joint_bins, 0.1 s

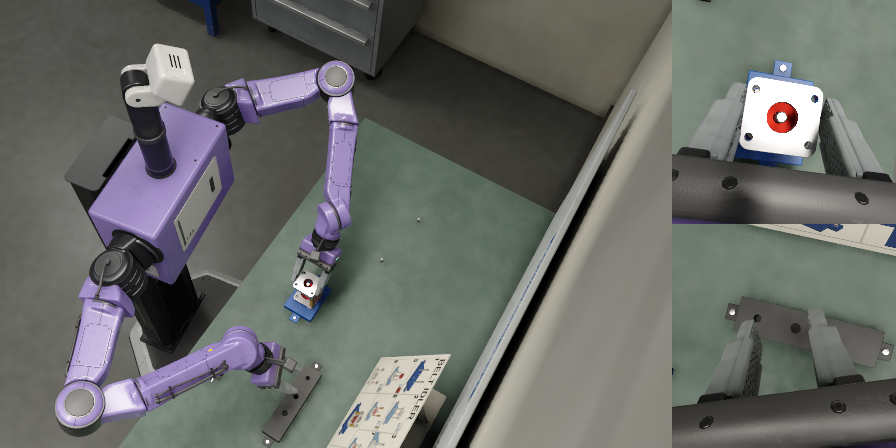R joints 104 79 64 134 41 66 32, 474 -245 135, 51 14 -85, 26 -97 0, 41. L joints 103 41 62 116 102 45 -52, 404 10 113, -9 -57 -82, -99 15 0, 61. Torso joints 814. Base. Camera 706 -690 1775, -16 47 -87, 92 38 4

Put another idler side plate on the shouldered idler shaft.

128 128 128 128 128 128 128 110 127 128 128 128 128 128 128 139 128 128 128 128
